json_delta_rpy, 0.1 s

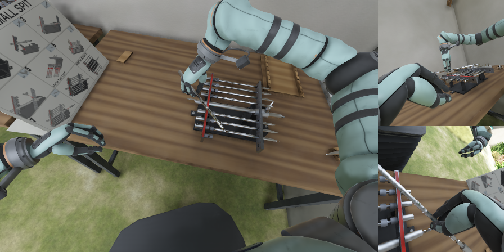R 489 -140 144, 11 -17 -98, -19 96 -19, 4, tips 12 29 105, 18 46 106, 4 47 105. L 369 134 143, -14 -75 -65, -62 57 -53, 3, tips 13 -32 105, 18 -47 105, 3 -47 105. Base. Camera 172 -20 487, 50 -17 -85, -25 -97 5

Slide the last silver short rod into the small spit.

{"right": {"position": {"x": -3.0, "y": 23.1, "z": 0.1}, "rotation": {"roll": -0.7, "pitch": -0.3, "yaw": 6.4}, "grip": 0.00}, "left": {"position": {"x": 0.1, "y": 0.3, "z": -0.1}}}
